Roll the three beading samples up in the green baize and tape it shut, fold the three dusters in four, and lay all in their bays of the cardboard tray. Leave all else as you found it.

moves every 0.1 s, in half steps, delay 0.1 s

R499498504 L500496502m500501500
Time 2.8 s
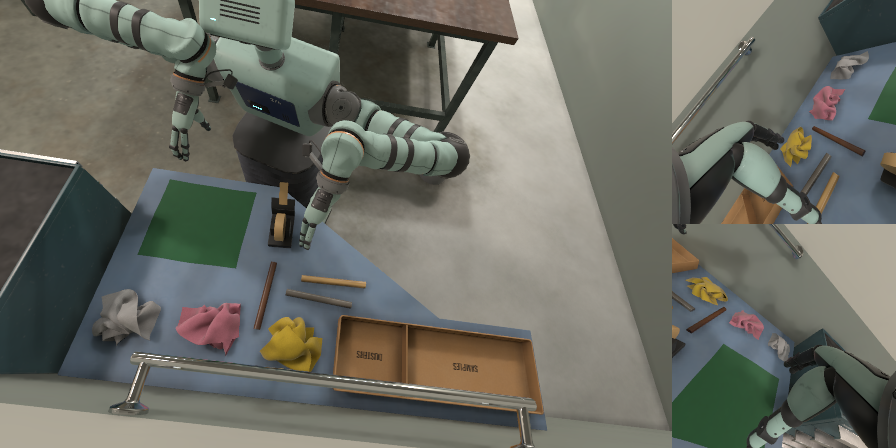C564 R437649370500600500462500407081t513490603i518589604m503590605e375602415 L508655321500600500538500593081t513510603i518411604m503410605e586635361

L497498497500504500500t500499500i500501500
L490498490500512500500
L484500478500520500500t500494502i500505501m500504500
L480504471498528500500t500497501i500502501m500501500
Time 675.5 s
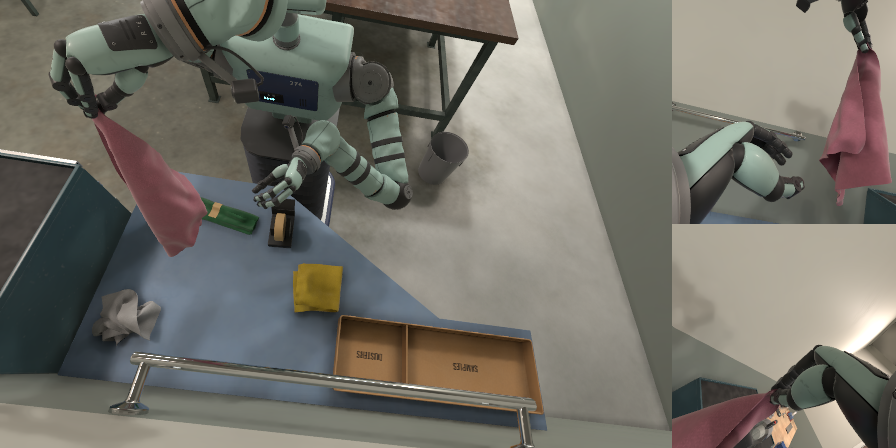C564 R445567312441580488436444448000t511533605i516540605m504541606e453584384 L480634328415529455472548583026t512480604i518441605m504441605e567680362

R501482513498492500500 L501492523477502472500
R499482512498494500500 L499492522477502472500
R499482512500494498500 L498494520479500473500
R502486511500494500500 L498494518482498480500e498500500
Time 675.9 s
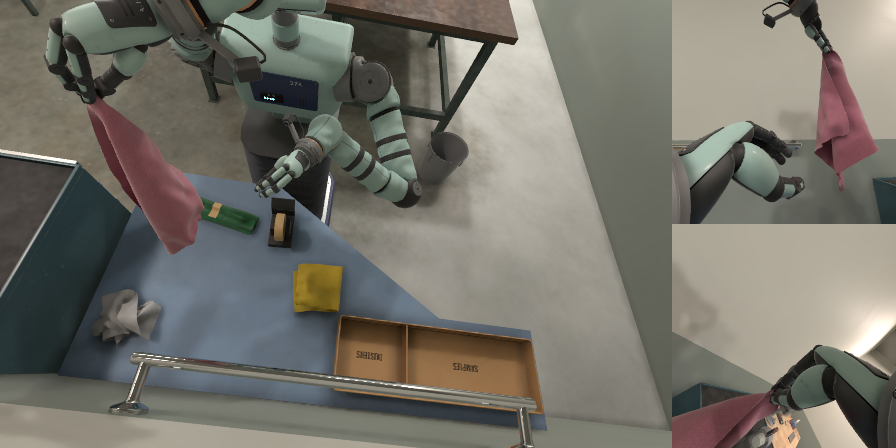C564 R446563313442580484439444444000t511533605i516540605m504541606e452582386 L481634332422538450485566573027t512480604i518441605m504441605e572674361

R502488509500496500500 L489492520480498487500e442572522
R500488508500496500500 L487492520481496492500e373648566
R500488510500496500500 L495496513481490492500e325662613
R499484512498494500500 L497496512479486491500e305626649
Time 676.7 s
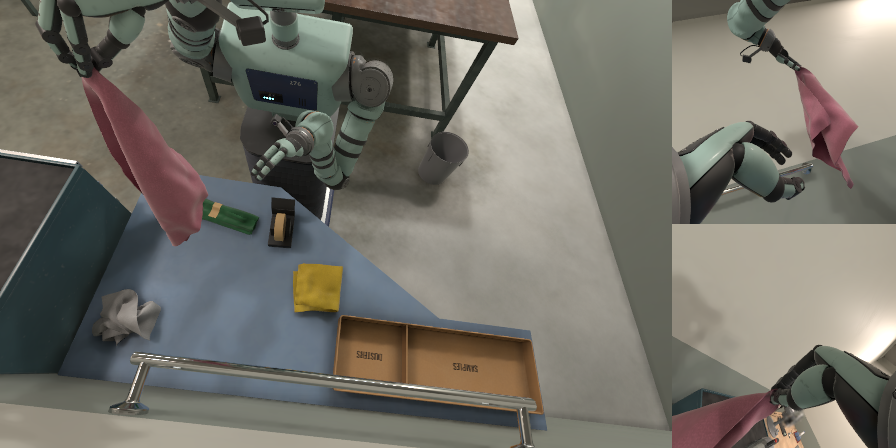C564 R447557316443580480443444440000t511533605i516540605m504541606e453580389 L478632339438531428490588546028t512481604i518441605m504440605e528708393

R508482510500492500500 L482496516471484492500i500499500m500499500e541498481
R503482513500492500500 L478494518472486490500e538494476
R501484513498494500500 L477494520472486488500e533490471
R503484513498494500500 L478494518470484489500e532486466
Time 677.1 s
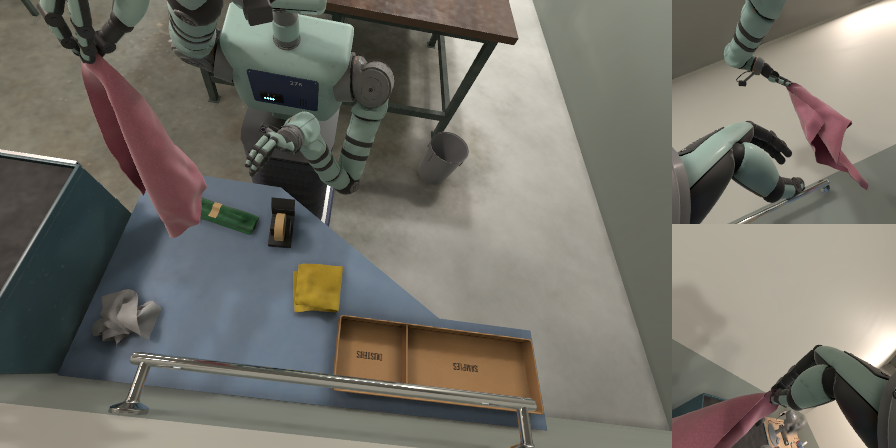C564 R449554318445580477446444437000t510533605i516540605m504541606e453578391 L475631342450518415493597525029t512481604i518440605m504440605e536707389

R506486512500492500500 L479494512469484491500e526484467
R504488511500492500500 L480494508471484492500e516486475
R502492511500494500500 L480494506473484494500e505492487
R500490510500496500500 L480494506474484505500e492498498
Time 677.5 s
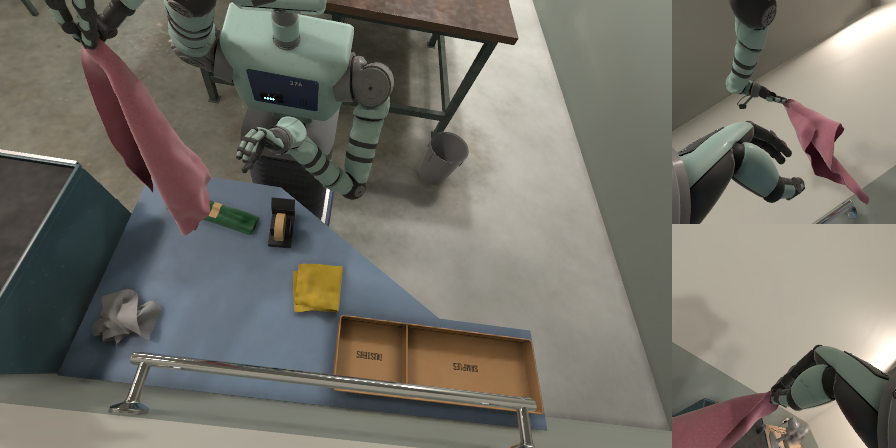C564 R451551319446580473450444434000t510533605i516540605m504541606e451576393 L471630344462500407498600501029t512481604i518440605m504439605e540704383

R502490511500496500500 L481496504475484513500e481500502
R504492509500496500500 L483494504474484517500e478496499
R502492509500496500500 L481494504474484517500e475492494
R502492509500496500500 L481494502474482517500e472488490
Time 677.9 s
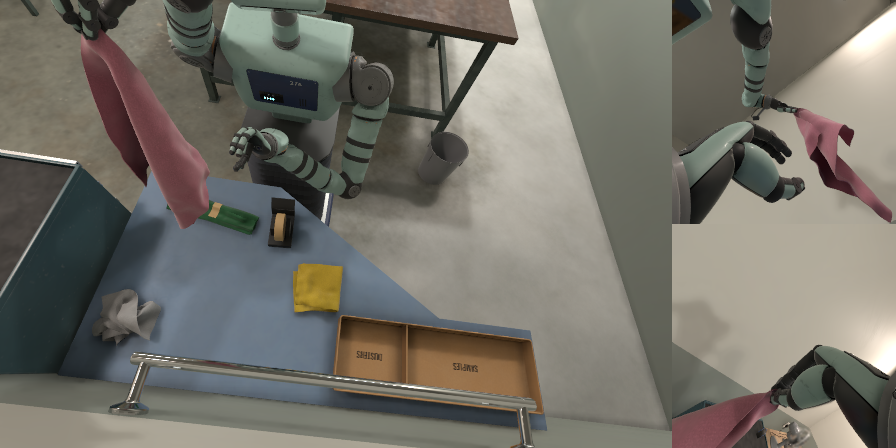C564 R451550320446580472452444432000t510533605i516540605m504541606e450575394 L467629344475479405489598481029t512481604i518440605m504439605e537704383

R502494509500496500500 L481494502474482517500
R502494509500496500500 L480492500474484517500
R502494509500496498500 L480492500474484515500
R502494509500496498500 L482490498476482515500
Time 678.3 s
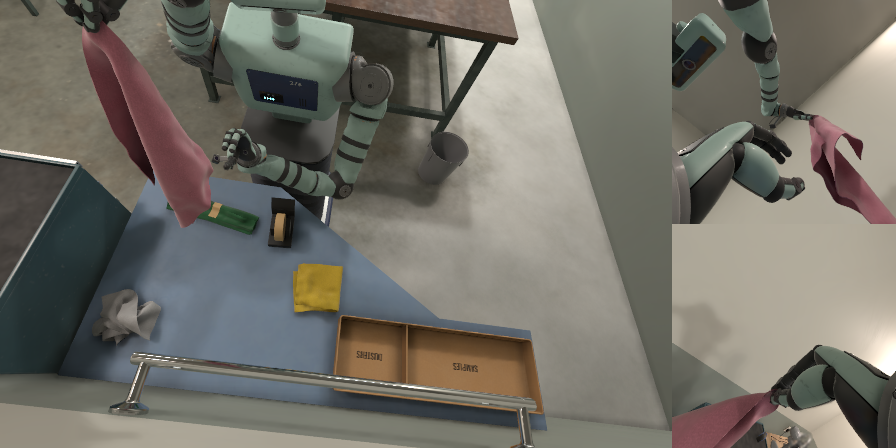C564 R452549321447580471454444431000t510533605i516540605m504541606e449573395 L463627344492458410481589460029t512481604i518440605m504439605e530701380

R503496507500496500500 L482490498478484516500
R501496506 L486494499481488512500
R499496506498498500500 L490496500488492508500e483482486
L496494501495498503500
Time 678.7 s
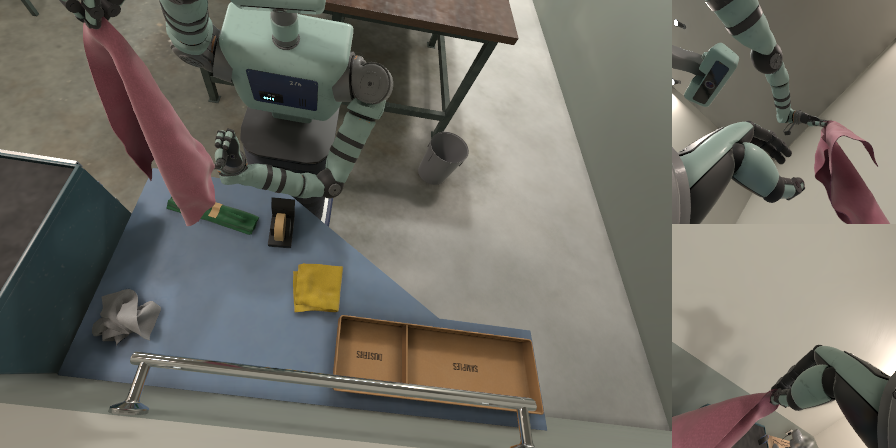C564 R452548322448580469456445430000t510533605i516540605m504541606e448572396 L460626343507444418477579444029t512481604i518440605m504439605e521696378

hold
hold
hold
R501498504 L502498502
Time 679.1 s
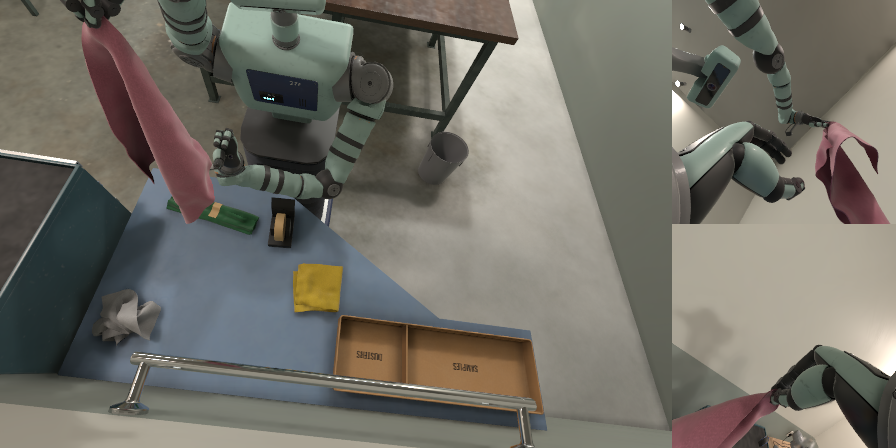C564 R452548322449580469456444430000t510533605i516540605m504541606e446572396 L460625343507443418477579443029t512481604i518440605m504439605e520695377

hold
R503498503 L502498500
hold
L502498502
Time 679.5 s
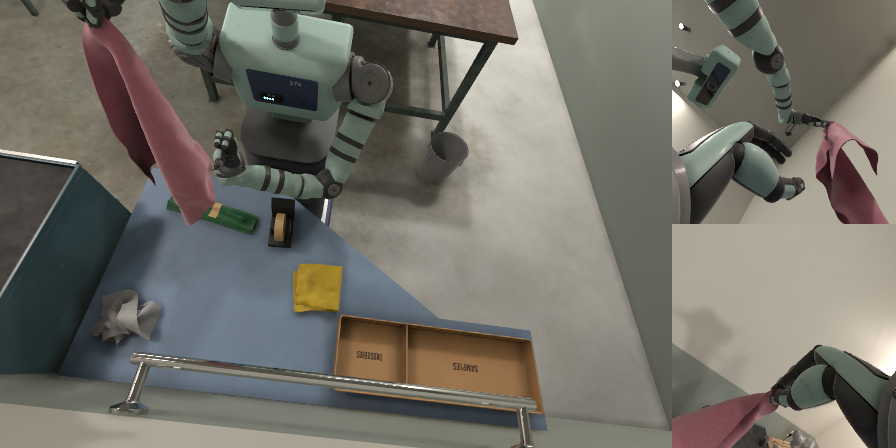C564 R453548322449580469456444430000t510533605i516540605m504541606e447572396 L460626343507443418477579443029t512481604i518440605m504439605e521695377

hold
R499498504
hold
hold
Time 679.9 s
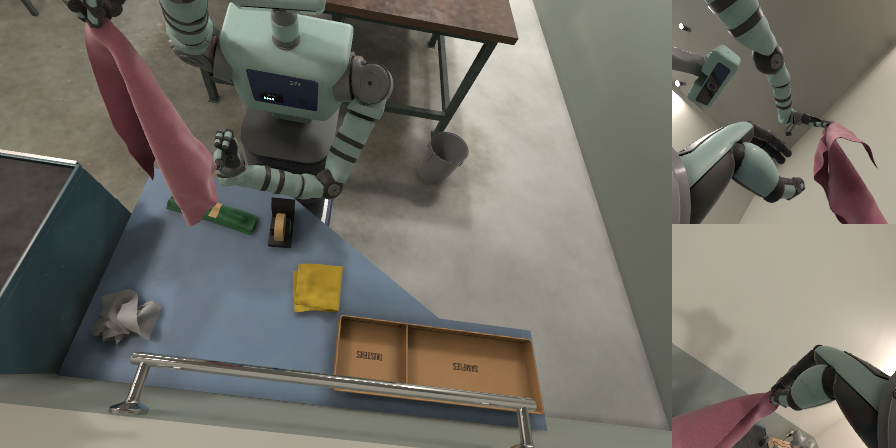C564 R453548322449580469456444430000t510533605i516540605m504541606e447572396 L460626343507443418477579443029t512481604i518440605m504439605e521695377

hold
hold
hold
hold
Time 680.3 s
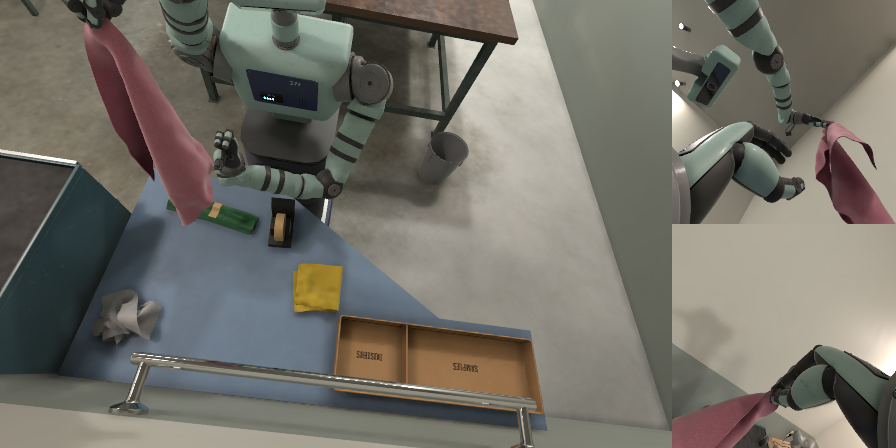C564 R453548322449580469456444430000t510533605i516540605m504541606e447572396 L460626343507443418477579443029t512481604i518440605m504439605e521695377

hold
hold
hold
hold
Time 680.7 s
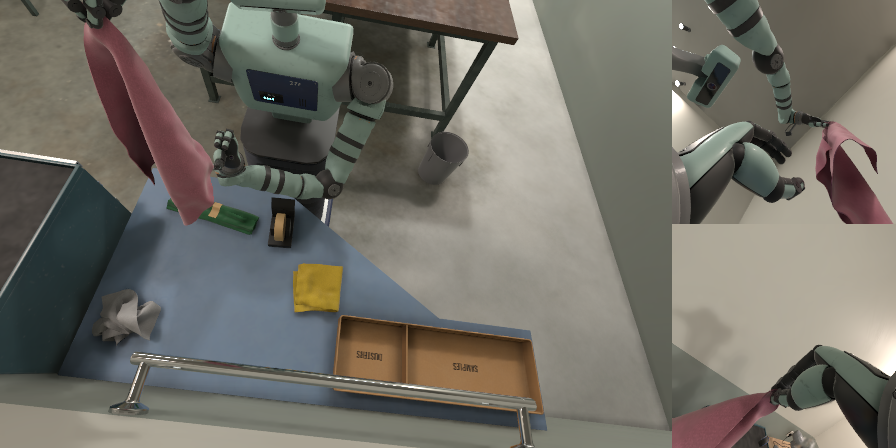C564 R453548322449580469456444430000t510533605i516540605m504541606e447572396 L460626343507443418477579443029t512481604i518440605m504439605e521695377

hold
hold
hold
hold
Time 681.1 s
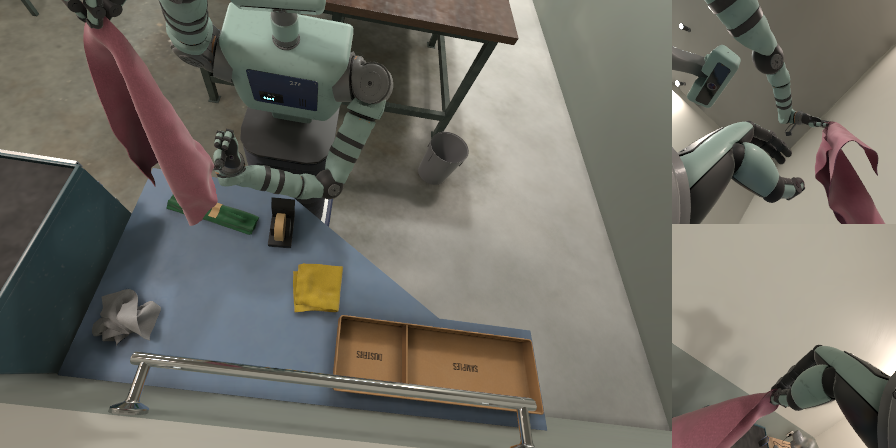C564 R453548322449580469456444430000t510533605i516540605m504541606e447572396 L460626343507443418477579443029t512481604i518440605m504439605e521695377

hold
hold
hold
hold
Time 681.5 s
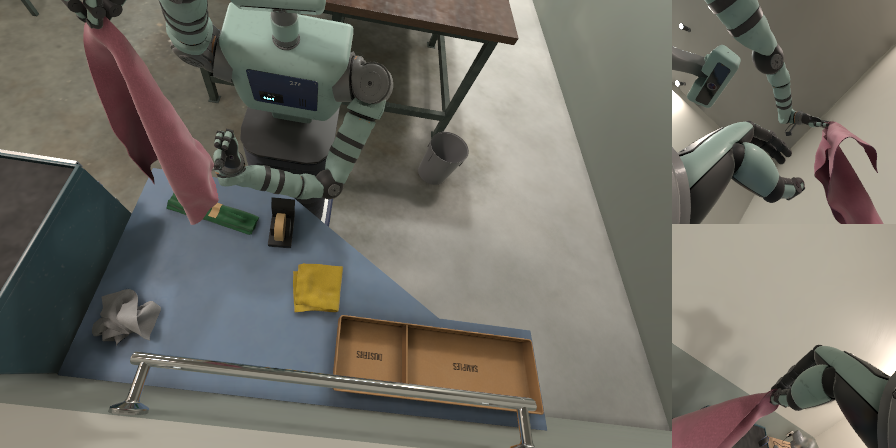C564 R453548322449580469456444430000t510533605i516540605m504541606e447572396 L460626343507443418477579443029t512481604i518440605m504439605e521695377

hold
hold
hold
hold
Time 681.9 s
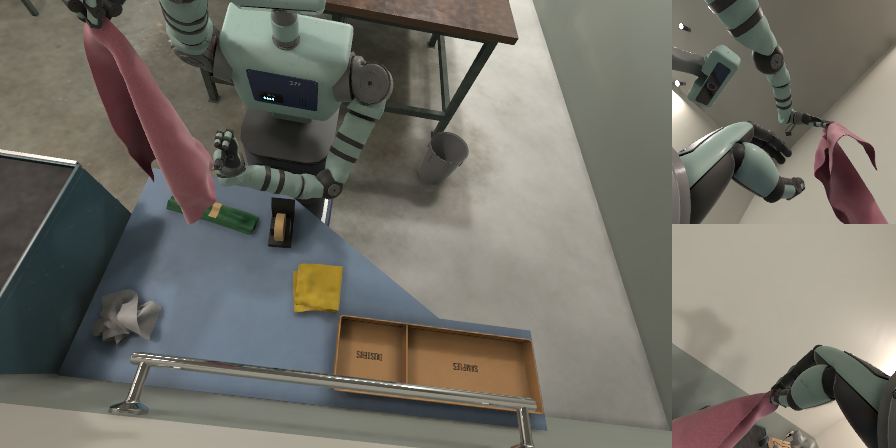C564 R453548322449580469456444430000t510533605i516540605m504541606e447572396 L460626343507443418477579443029t512481604i518440605m504439605e521695377

hold
hold
hold
hold
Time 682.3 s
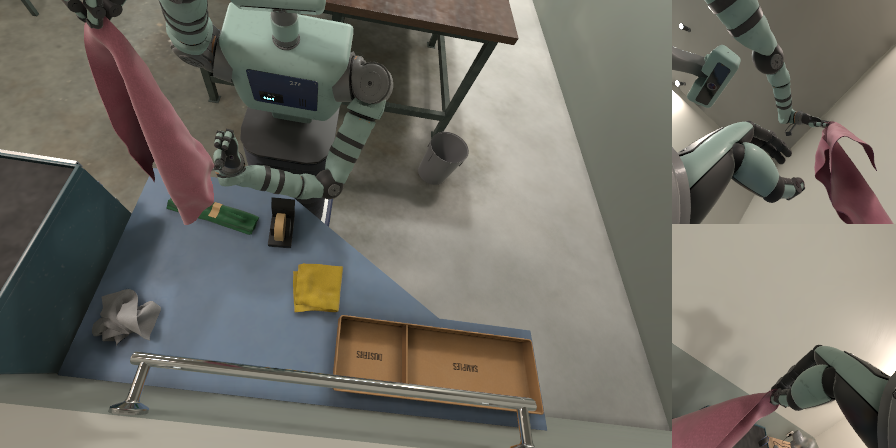C564 R453548322449580469456444430000t510533605i516540605m504541606e447572396 L460626343507443418477579443029t512481604i518440605m504439605e521695377

hold
hold
hold
hold
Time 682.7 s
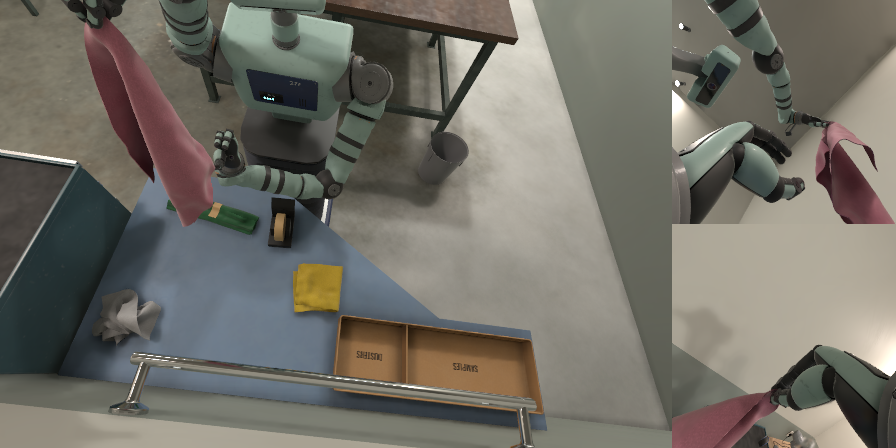C564 R453548322449580469456444430000t510533605i516540605m504541606e447572396 L460626343507443418477579443029t512481604i518440605m504439605e521695377

hold
L500488498496498501500
L499478494494498501500e499480477
L499472487492498500500e502468466
L499466485489498502500e497466469
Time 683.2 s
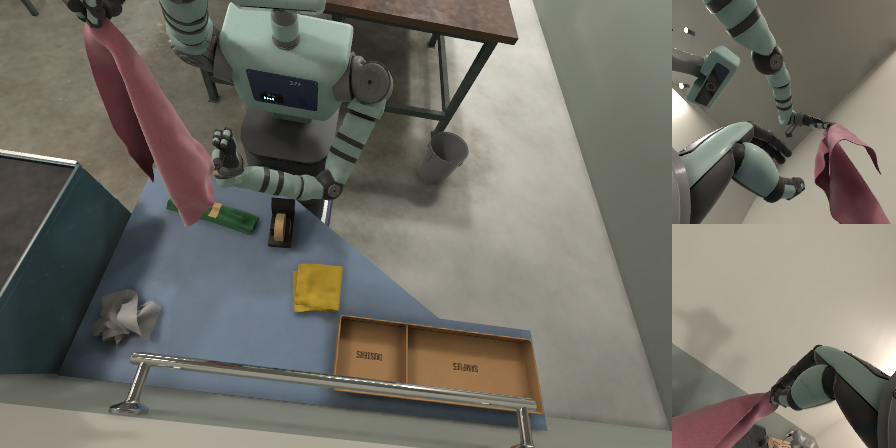C564 R453548322449580469456444430000t510533605i516540605m504541606e447572396 L460623342508440420477577440029t512481604i518440605m504439605e520693374

L497466485489498504500
L497468485489498502500
L499470485490498500500
L499474485494500501500
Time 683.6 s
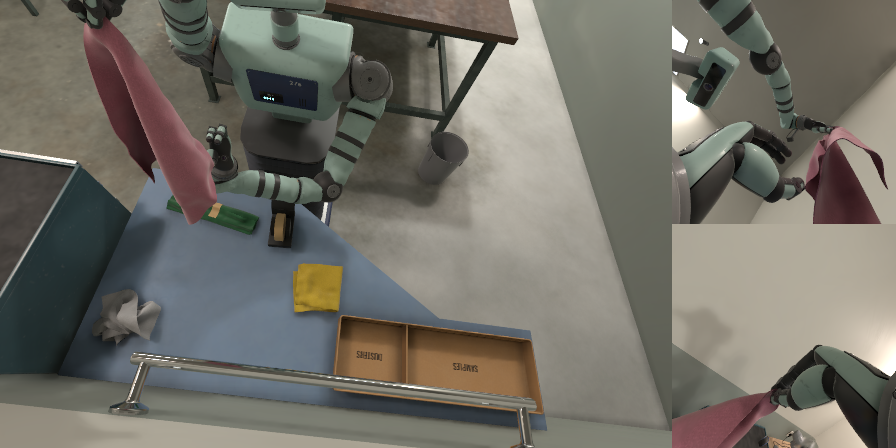C564 R453548322449580469456444430000t510533605i516540605m504541606e447572396 L459616338511434426477571433029t512481604i518440605m504439605e519686369

L499476485498500502500
L497476487
L498478489
L497480493
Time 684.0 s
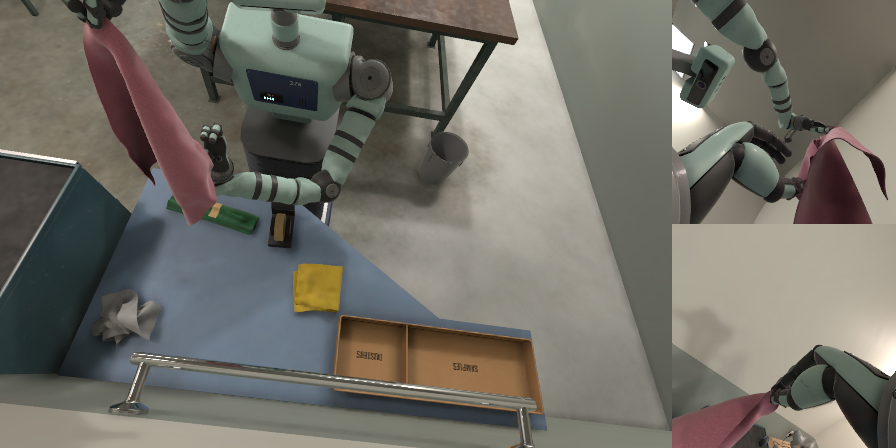C564 R453548322449580469456444430000t510533605i516540605m504541606e447572396 L458611334511432427477569432029t512481604i518440605m504439605e517682366

L498480498
L498480500
L498482500
L498482502
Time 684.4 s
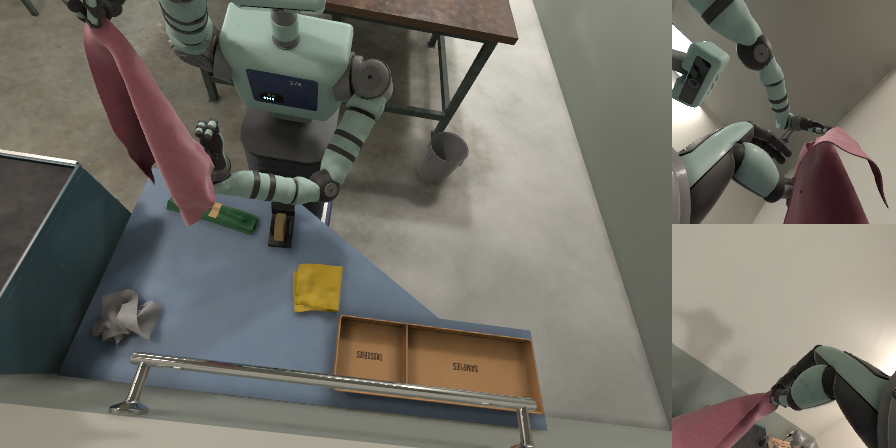C564 R453548322449580469456444430000t510533605i516540605m504541606e447572396 L458607333511432427477569432029t512481604i518440605m504439605e516679365

L498486502
L498490502
hold
L501496504
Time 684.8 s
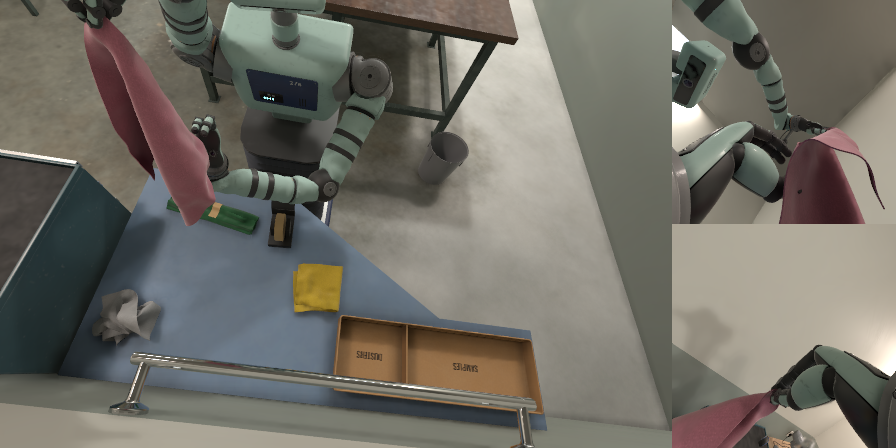C564 R453548322449580469456444430000t510533605i516540605m504541606e447572396 L457605333511432427477569432029t512481604i518440605m504439605e515678364

hold
hold
hold
hold
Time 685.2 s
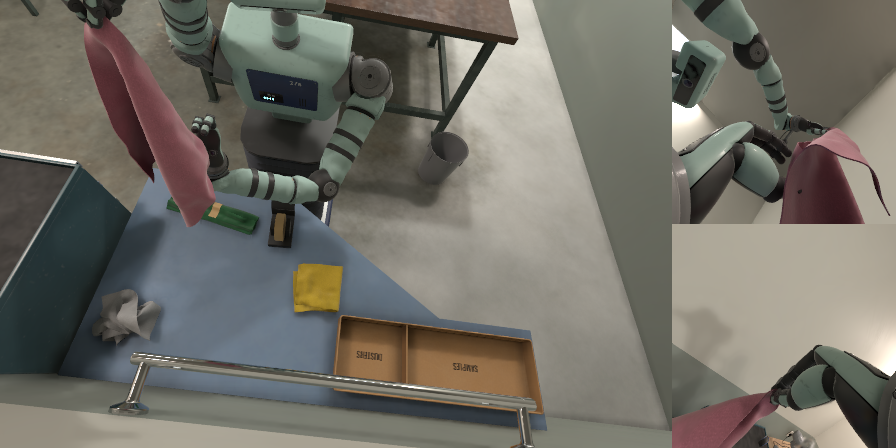C564 R453548322449580469456444430000t510533605i516540605m504541606e447572396 L457605333511432427477570432029t512481604i518440605m504439605e515678364

hold
hold
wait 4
L500494502
L498492500t501498500i500502500m500502500
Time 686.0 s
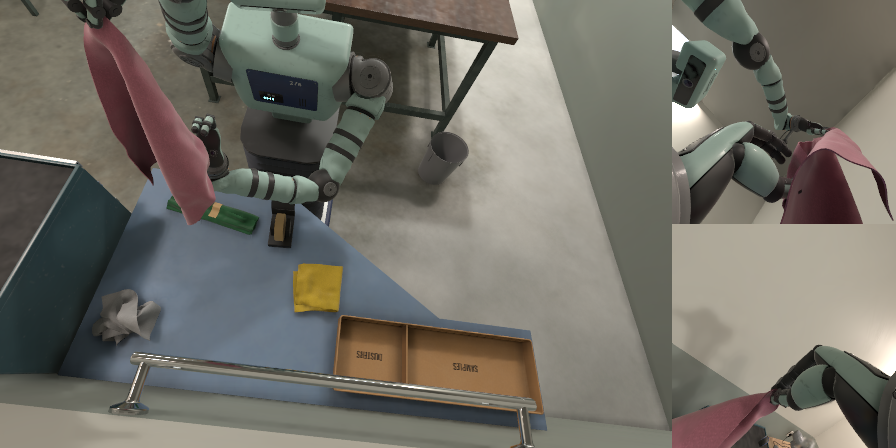C564 R453548322449580469456444430000t510533605i516540605m504541606e447572396 L457605333511432427477570432029t512481604i518440605m504439605e515678364

L498492500t501497500i500501500m500501500
L498494502t501493499i500504499m500502499
Lt500499500i499500500m500501500
Lt500496499i500503500m500502500
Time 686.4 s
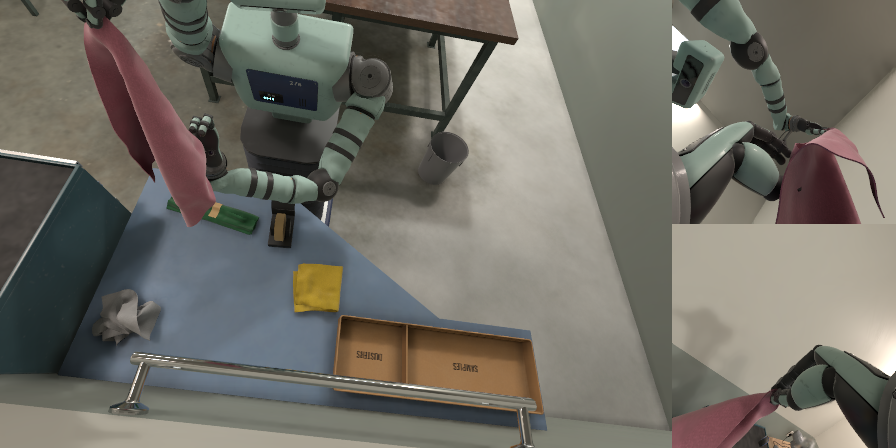C564 R453548322449580469456444430000t510533605i516540605m504541606e447572396 L457604332511432427477570432024t513478604i518441605m504441605e514677364

Lt500492498i500506499m500504499
L502496502t501489497i500508498m500504499
Lt501491498i500507499m500504499
Lt501494499m500503500
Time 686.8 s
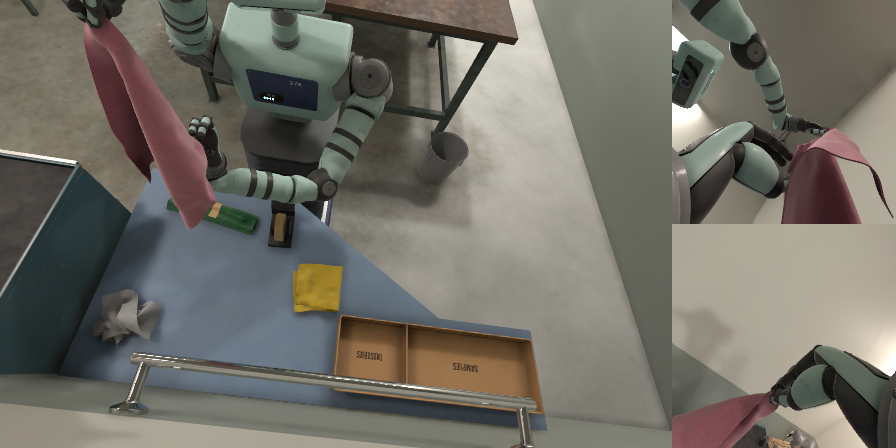C564 R453548322449580469456444430000t510533605i516540605m504541606e447572396 L457604332511432427477570432012t513471602i518447604m504445604e514677364

Li500503500m500503500
Lt500497499i500503499m500503499
Lt500496499i500503499m500503499
Lm500503500
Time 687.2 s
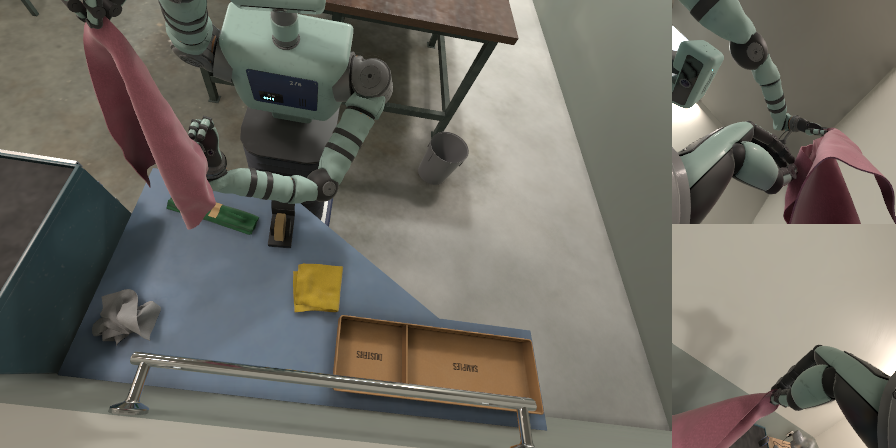C564 R453548322449580469456444430000t510533605i516540605m504541606e447572396 L457604332511432427477570432002t514465601i518452603m504448604e514677364

hold
Lt500498500i500502500m500502500
Lt500497500i500503500
Lm500502500
Lt500496499i499504499m500502500
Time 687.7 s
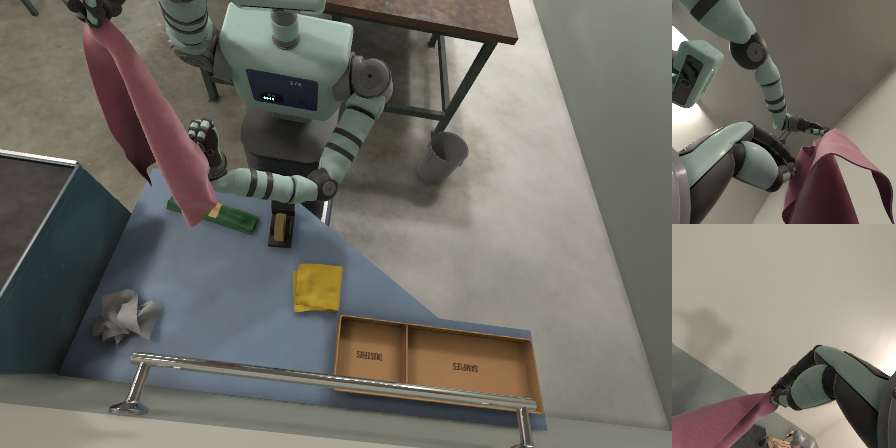C564 R453548322449580469456444430000t510533605i516540605m504541606e447572396 L457604332511432427477570432000t514462601i518453604m504452603e514677364

Lm500502500
Li500505499m500502500
Lt501496499
Li500505498
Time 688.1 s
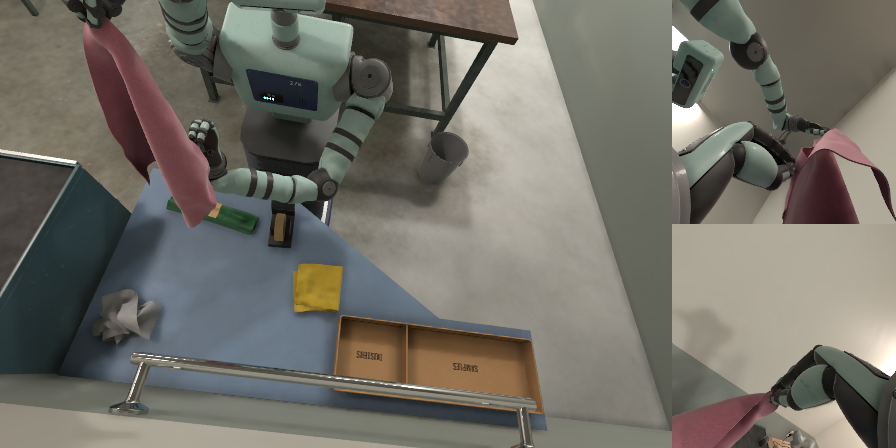C564 R453548322449580469456444430000t510533605i516540605m504541606e447572396 L457604332511432427477570432000t513462602i517454604m504454604e514677364

Lt501495498i499505498m500501500
Lt501494498i499505498m500502500
hold
Li500506498
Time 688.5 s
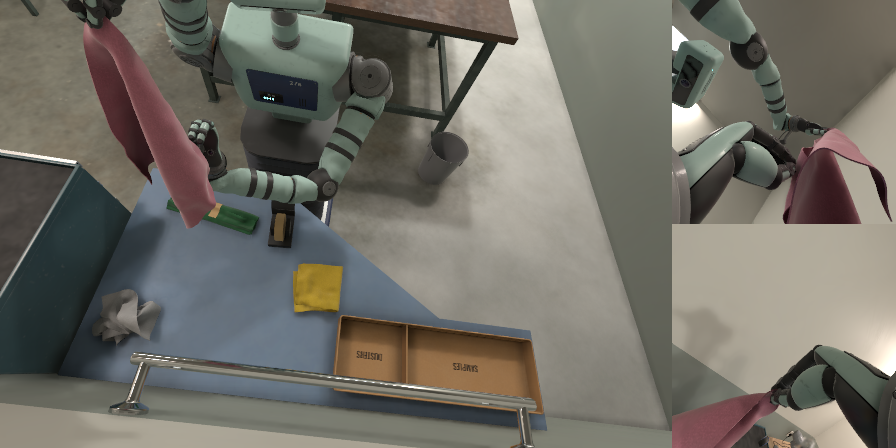C564 R453548322449580469456444430000t510533605i516540605m504541606e447572396 L457604332511432427477570432000t513462602i517454604m504455604e514677364

L503496507
L506494512
L511490517t501494498
L514490520
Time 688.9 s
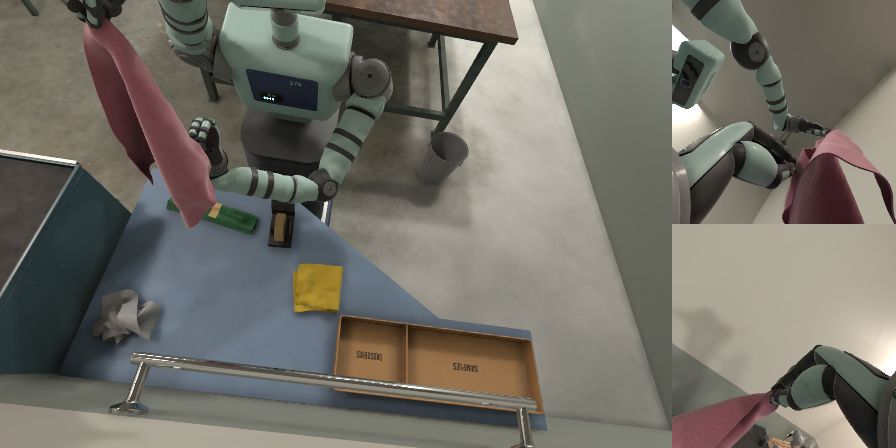C564 R453548322449580469456444430000t510533605i516540605m504541606e447572396 L457603334511433427477570432000t513462602i518455604m504456604e515677364

L516490522m500502499
L518490522t501493497i499507497
L513492517
Lt499503502i500501501m500501501
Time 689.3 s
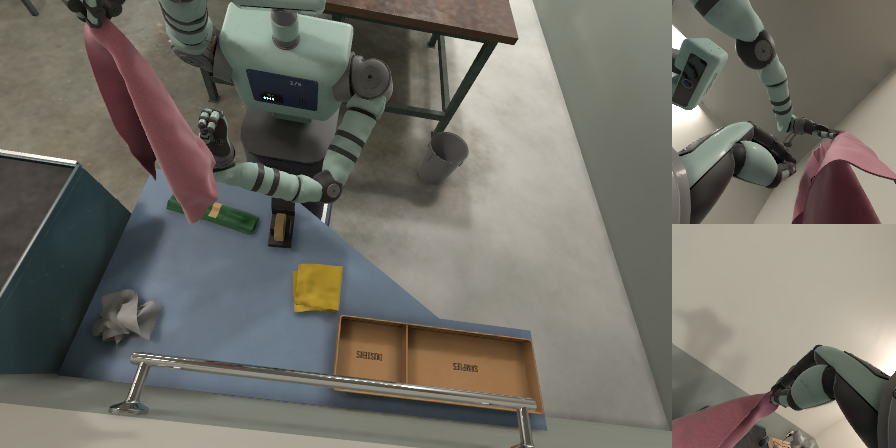C564 R453548322449580469456444430000t510533605i516540605m504541606e447572396 L461602338511433427477570432000t513461602i518455604m504456604e517679364

Lt500502502i500502501m500502501
Li500503501m500502501
Lt500499500i500502499m499500500
Lt500496499i500504498m500501499
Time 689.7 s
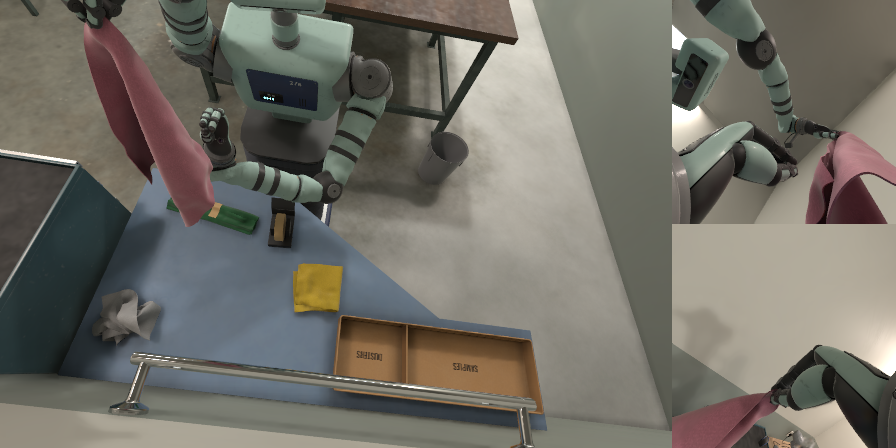C564 R453548322449580469456444430000t510533605i516540605m504541606e447572396 L461602338511432427477570432000t513464604i518455606m504457605e518679364

Li500505498m500502500
Lm500502500
hold
hold
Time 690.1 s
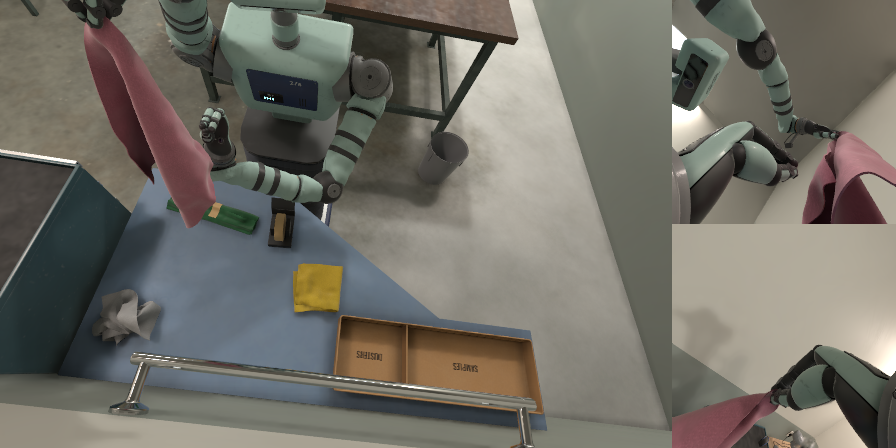C564 R453548322449580469456444430000t510533605i516540605m504541606e447572396 L461602338511432427477570432000t512465605i518458605m503458605e518679364

hold
hold
Lt501496499i500501500
hold
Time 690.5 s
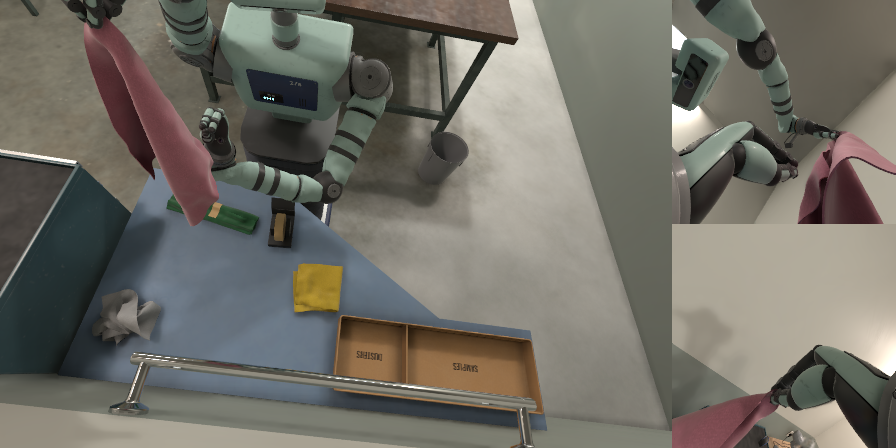C564 R453548322449580469456444430000t510533605i516540605m504541606e447572396 L461602338511432427477570432000t512465605i518458605m503458605e518679364

Li500500499
hold
Lt500497499
hold
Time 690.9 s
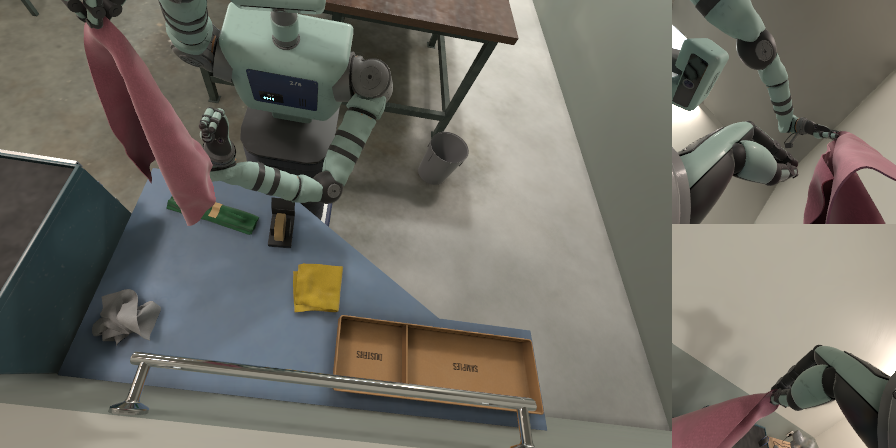C564 R453548322449580469456444430000t510533605i516540605m504541606e447572396 L461602338511432427477570432000t512465605i518458605m503458605e518679364

hold
hold
hold
hold
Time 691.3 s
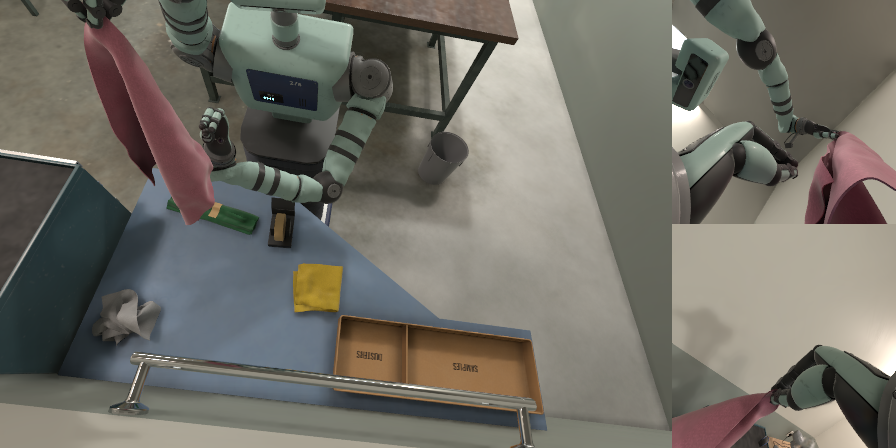C564 R453548322449580469456444430000t510533605i516540605m504541606e447572396 L461602338511432427477570432000t512465605i518458605m503458605e518679364

hold
hold
hold
hold
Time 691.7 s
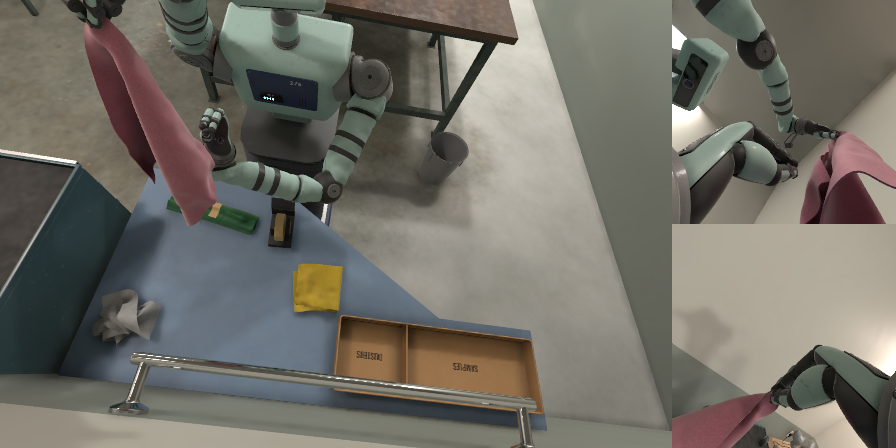C564 R453548322449580469456444430000t510533605i516540605m504541606e447572396 L461602338511432427477570432000t512465605i518458605m503458605e518679364

Lt500497499
hold
Li500499500
hold
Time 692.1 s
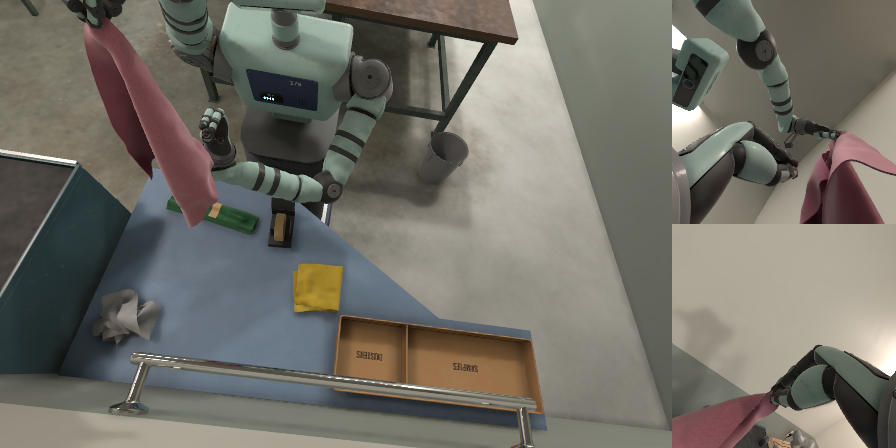C564 R453548322449580469456444430000t510533605i516540605m504541606e447572396 L461602338511432427477570432000t512465605i518458605m503458605e518679364

hold
hold
hold
hold
hold
